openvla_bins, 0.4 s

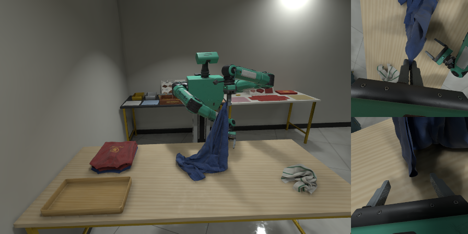R 391 222 1419, -25 80 -54, -94 -9 32, 88. L 343 -84 1197, 5 98 21, -1 -21 98, 4. Base. Camera 797, -3 -94 -35

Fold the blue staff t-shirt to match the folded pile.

118 151 109 124 128 130 205 128 128 128 128 128 128 12 128 128 128
